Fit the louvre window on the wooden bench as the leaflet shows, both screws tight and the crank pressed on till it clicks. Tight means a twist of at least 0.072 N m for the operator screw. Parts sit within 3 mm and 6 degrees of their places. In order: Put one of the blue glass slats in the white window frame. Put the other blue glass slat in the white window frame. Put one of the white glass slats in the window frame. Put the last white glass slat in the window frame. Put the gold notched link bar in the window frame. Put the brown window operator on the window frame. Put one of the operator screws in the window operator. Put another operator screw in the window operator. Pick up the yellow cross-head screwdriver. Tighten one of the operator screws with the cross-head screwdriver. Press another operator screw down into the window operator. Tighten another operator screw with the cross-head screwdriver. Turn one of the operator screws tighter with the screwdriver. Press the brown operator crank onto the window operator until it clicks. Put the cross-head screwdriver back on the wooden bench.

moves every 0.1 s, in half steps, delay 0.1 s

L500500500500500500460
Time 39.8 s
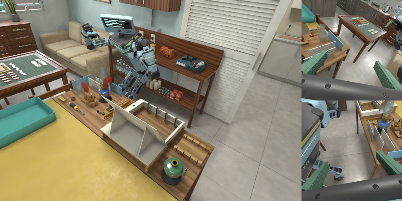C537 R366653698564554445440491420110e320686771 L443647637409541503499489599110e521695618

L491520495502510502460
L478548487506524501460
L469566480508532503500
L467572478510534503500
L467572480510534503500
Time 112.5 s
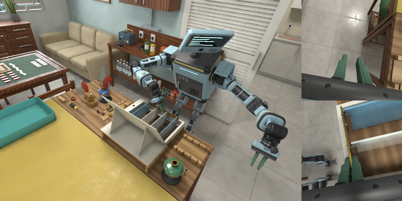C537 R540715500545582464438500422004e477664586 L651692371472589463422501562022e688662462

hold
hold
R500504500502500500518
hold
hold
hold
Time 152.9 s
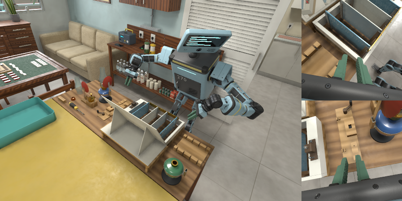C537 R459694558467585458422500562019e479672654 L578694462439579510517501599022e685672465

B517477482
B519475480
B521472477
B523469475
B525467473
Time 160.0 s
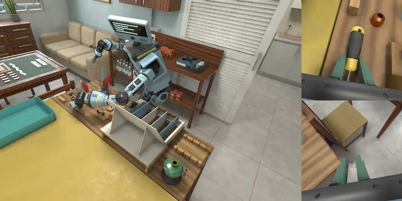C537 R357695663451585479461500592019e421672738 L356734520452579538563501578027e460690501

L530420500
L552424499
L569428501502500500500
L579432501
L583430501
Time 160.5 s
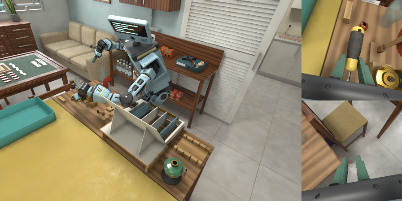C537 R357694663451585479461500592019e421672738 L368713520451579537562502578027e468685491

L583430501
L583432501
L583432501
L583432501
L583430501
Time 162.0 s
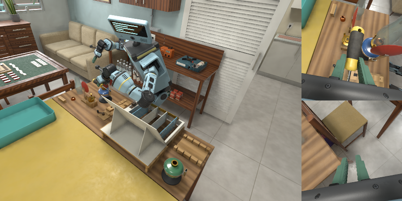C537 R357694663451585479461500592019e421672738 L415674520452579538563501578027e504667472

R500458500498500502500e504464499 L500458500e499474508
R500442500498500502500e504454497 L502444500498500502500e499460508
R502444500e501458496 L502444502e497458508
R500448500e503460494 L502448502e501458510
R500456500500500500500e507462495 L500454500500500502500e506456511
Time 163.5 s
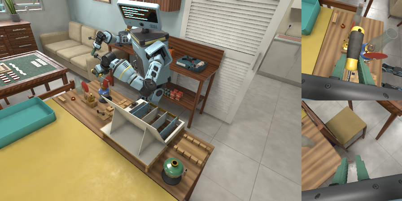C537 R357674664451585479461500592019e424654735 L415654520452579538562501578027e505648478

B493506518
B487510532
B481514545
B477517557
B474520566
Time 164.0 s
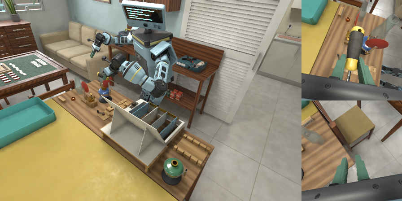C537 R361674641454585473449500586019e418654721 L438654506447579531551501586027e533648478

B472521571
B470521573
B470521572
B473520567
B477517559
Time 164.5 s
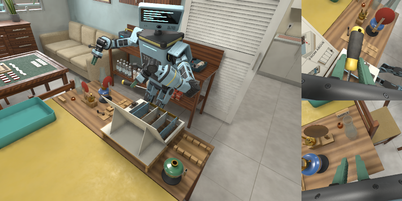C537 R377674603462585463430500571019e413654697 L485654491441579517529501596027e578648485

B481514549
B485511536
B491507523
hold
hold
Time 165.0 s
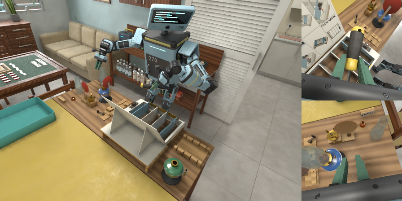C537 R391673583468585458420500560019e413654679 L513653487439579508515501599027e611648496

hold
hold
L504498501
hold
hold
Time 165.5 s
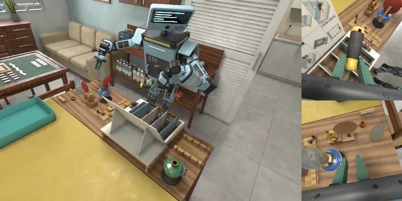C537 R390674583468585458420500560019e412654679 L512654487439579508515501599027e611648496

hold
R535474493500488500536 L486508516506510511500
R571448486500474500500 L474516534513518522500
R585436484502470500500 L469520541516520526500
R584438482502470500500 L469518541516522526500
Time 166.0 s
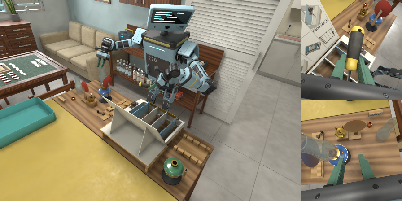C537 R402665581474585454412500548048e411653675 L508656493431569521526496597027e612653498

R582440483502470500500 L469518541516522526500
R583440485502470500500 L467518541516522526500
R583440485500470500500e482478444 L471516540516522526500
R582440483500468500500e479454452 L471516542516522526500
R582446479502468500500e483448448 L471518540516520526500
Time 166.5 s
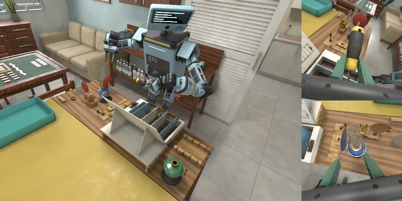C537 R422650576486585449403499524055e407650663 L500661503424549543545492589027e609663501

R579450475502468500500e486450443 L471516540516520526500
R577458469502468498500e490458439 L473518540516522526500
R572468466502468498500e494462438 L473518538515522524500
R571474460500468498500e500472429 L473514538513520524500
R570480454500466500500e507486420 L475516540514522526500
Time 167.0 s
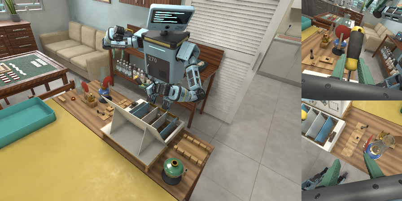C537 R445638567504586449400499491055e404636643 L492666515427521565565493575027e599679509

R567488446502466500500 L475516540516522526500
R565494443502466498500 L475516540516522526500
R563500441500464498500 L477518537515522524500
R561500441500464500500 L479516535515520522500
R561500443500466500500 L487508524508512515500
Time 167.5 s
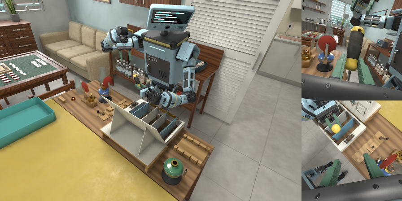C537 R461637553519586453407500462055e408636625 L486670524439496579579500561027e588688516

R561502443500468500500 L495502509
R554512448500474500500
R544526456500480500500
R531542463
R523548473498496498500
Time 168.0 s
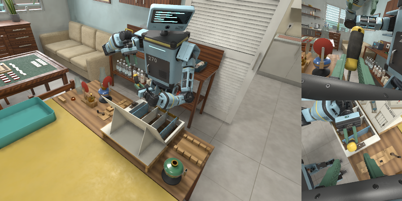C537 R475641539529587460419500441055e416637608 L485670526442492581581502559027e583690518

R512532486 L500500500
R503510495
hold
hold
R505514491500502502500
R509530481499504504500
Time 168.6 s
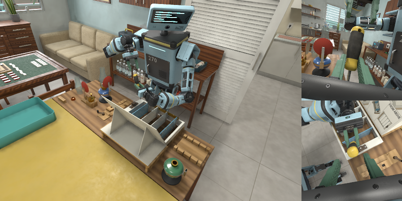C537 R477646536530586459420500440055e418641606 L485670526441492581581502559027e583690518

R513538478499502504500
R513538480
R511538480
R512538482
R513538480
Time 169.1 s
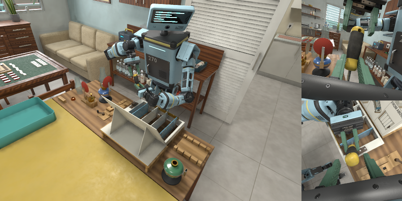C537 R480656531527587459419498441055e420645604 L485671526441492581581502559027e583690518

R512536482
R507522491
R502506498
R500500500
hold
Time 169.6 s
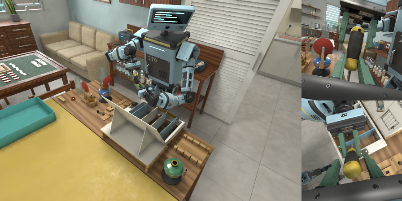C537 R483663528527587459419497441055e422649603 L485670526441492581581502559027e583690518

R500500500500500500460
R500500500500500500460
R500500500500500500460
R500500500500500500463
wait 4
L500500500500500500519
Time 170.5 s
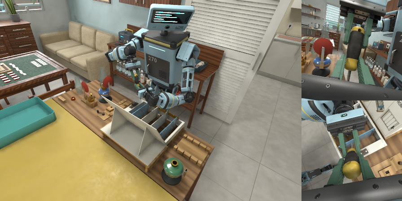C537 R483663528527587459419497441033e422649603 L485671526441492581581502559027e583690518

hold
hold
hold
L512502482
L536506451
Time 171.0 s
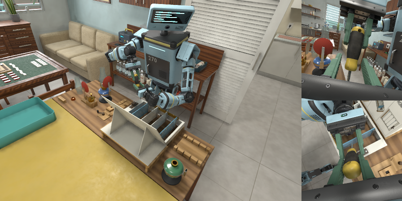C537 R483663528527587459419497441033e422649602 L485671526442492581581502559046e583690518

L553512432500504502500
L559518431499508504500
R495500493505496505500 L557526444495514509500
R489500479514490514500 L557536458494524513500
R485498466521484521500 L556542466492530513500
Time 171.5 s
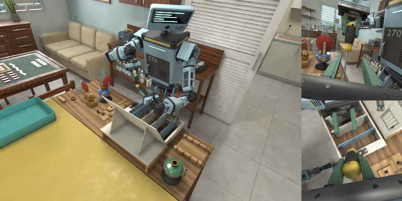C537 R482663526524590464421497438033e424646599 L501677509451491587586509550046e585685513

R483498462525482523500 L558540466492530515500e472470474
R483498466523484521500 L556528466494522513500e488464469
R486498470519486520500 L550514467495512507500e506460469
R486496472517486518500 L546502468496506503500e519450463
R486498470521484519500e543444462 L551492461500498498500e536454467
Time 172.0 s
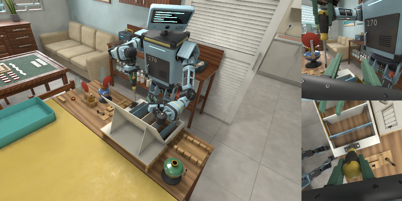C537 R478663517511598485431497427033e433636588 L514683500466491594592519535046e582678507

R484502468521484519500e549436461 L556478450503490494500e549464475
R489514475514488516500e537456475 L559460446505482489500e565468485
R494530487507494509500e520488487 L561448443508476485500e576470492
R495524497 L561442443510470483500e580468497
R498508500 L557442444508470485500e575466500
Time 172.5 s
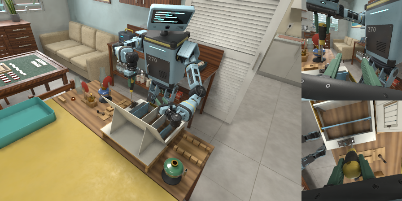C537 R475667511499600500440499420033e443625580 L530674486452491587587509549046e597667501

R500498500500500500500 L537462463505482491500e546476500
L512490486
hold
L498498500500500500500
hold
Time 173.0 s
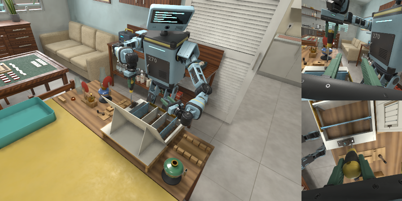C537 R474667511500600500440499420033e443625580 L536667479442492581581502558046e607662500

R500510500
R497520496 L500500500
R497524494
R497522496500496500500
R500514498500462500500
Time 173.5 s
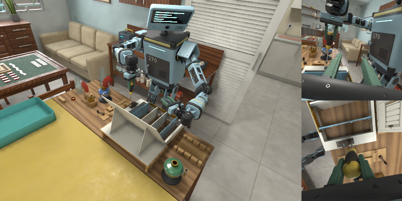C537 R474671510500600500440499420033e443627580 L536667480442492581581502558046e608662501

R500504500500424500500
R500500500500406500500
R498500500500404500500
R498500500502402500500
R498498500502402500500
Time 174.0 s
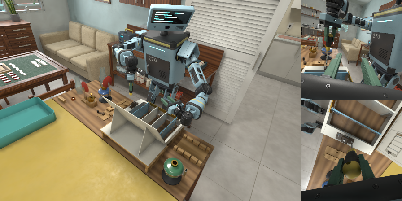C537 R474672510500600499519500402033e443627580 L536667480442492581581502558046e608662501

R500500500502402500500
R500500500500402500500
R500500500500402500500
R498498500502408500500
R498500500502440500500
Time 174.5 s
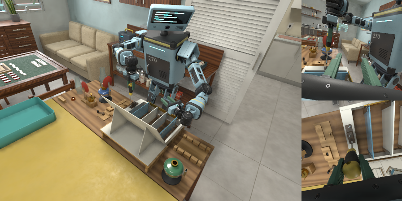C537 R474672510500600499585500448033e442626580 L536667480442492581581502558046e608662501

R500500500500478500500
hold
hold
R500500502500500500500
R502504502
R502510502
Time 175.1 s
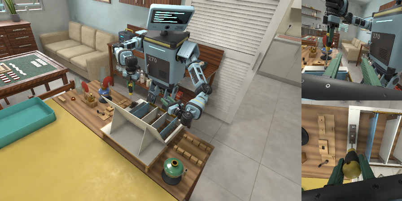C537 R474672510500600500593500464033e442626580 L536667480442492581581502558046e608662501

R502514500
R500516500
R500516500500508500500
R500508500500546500500
R502504502500586500500
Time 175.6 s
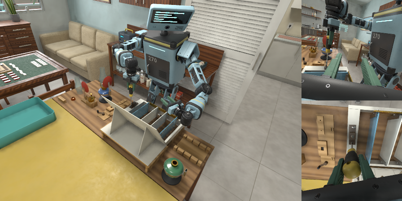C537 R474676511500600500592500462033e442628580 L536667480442492581581502558046e608662501

R502504502500606500500
R502504500500608500500
R502502500500610498500
R502502500500608498500
R502502500500610500500e502512500
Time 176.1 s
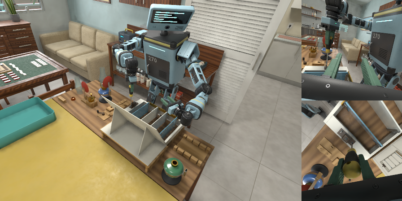C537 R474676511500600499526500403033e442629580 L536667480442492581581502558046e607662500

R502502500500610500500
R502502500500610498500
R502502500500610498500
R502502500500608498500
R502502500500608498500
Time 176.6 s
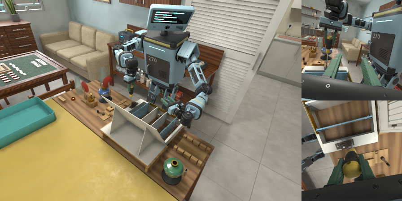C537 R474676510499600499423499436033e443631580 L536667480442492581581502558046e608662500

R502502498500608498500
R502502498500608498500
R502502498500610500500
R500502500498608498500
R500502500498608498500
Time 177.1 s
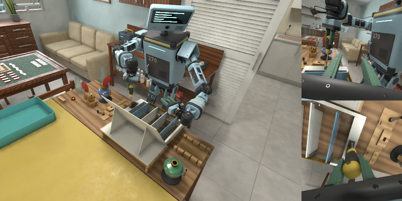C537 R474676510499600500405499532033e443632580 L536667480442492581581502558046e608662500

R500502498500610498500e504514499
R500502498500610498500
R500502500498610498500
R500502500498610498500
R500502500498610498500
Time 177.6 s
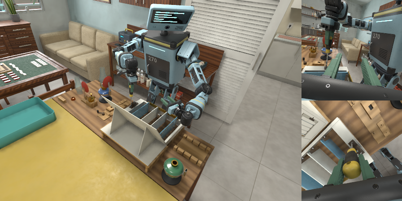C537 R474676510499600500478500598033e444634580 L536667480442492581581502558046e608662500

R500502500498608498500
R500502500500602498500
R500502498500564498500
R500502498500522500500
hold
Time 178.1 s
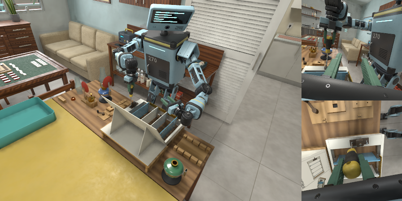C537 R474676510499600500554500584033e444636580 L536667480442492581581502558046e608662500

R500502500
R500500500
R500494500
R500486500500492498500
R500486498500454498500
R500494498500414500500
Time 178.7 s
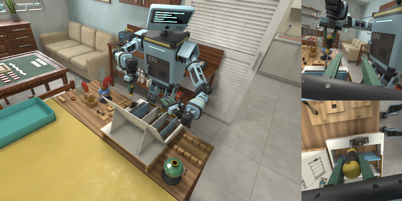C537 R474675510500600500553500585033e444635580 L536667480442492581581502558046e608662500

R500500500500394502500
R500500500500392500500
R502500500500392500500
R502500500500392500500
R502500500500392500500
